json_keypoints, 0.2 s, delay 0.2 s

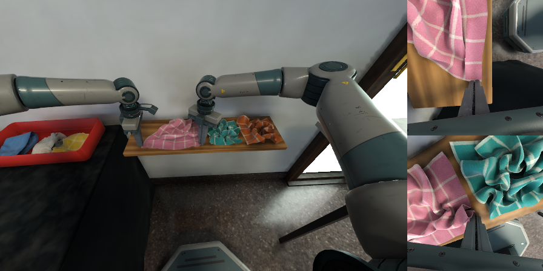R 586 -44 15, -8 9 -99, -59 -81 -3, 2. L 603 237 18, 0 12 -99, -100 -4 0, 2. Base. Head -6 46. Camera 136 -7 523, 69 -7 -72, -10 -100 0
{"right": {"points": [595.7, -55.5, 134.1, 592.7, -35.6, 15.3, 579.8, -53.1, 14.7]}, "left": {"points": [603.1, 222.9, 137.4, 592.0, 236.8, 18.2, 613.9, 237.6, 18.3]}, "base": [0.0, 0.0, 0.000], "head": [-0.099, 0.799]}

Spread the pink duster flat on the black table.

{"right": {"points": [595.8, -55.7, 131.0, 592.1, -36.5, 12.2, 580.3, -52.6, 11.6]}, "left": {"points": [602.9, 224.3, 173.5, 588.9, 237.0, 54.1, 617.9, 236.3, 54.2]}}
